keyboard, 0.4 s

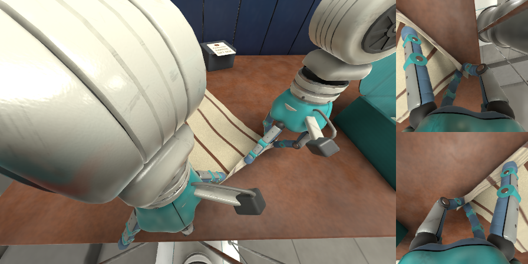R 175 248 164, 3 100 -5, -52 5 85, 1, tips 0 -3 121, 85 0 117, 0 10 124, -85 0 117. L -33 250 37, 3 100 -6, 53 -7 -84, 1, tips 0 10 124, 90 0 114, 0 -5 126, -86 0 117. Base. Head 0 52. Camera 287, 0 79 61, 100 0 0

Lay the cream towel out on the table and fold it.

R> a4 r34 w6 i1 z31 thumb 0 -8 0 index 4 0 -3 middle 0 5 0 ring -5 0 -4 L> a4 r34 w7 i1 j1 z31 thumb 0 5 0 index 2 0 -2 middle 0 -8 -2 ring -3 0 -1
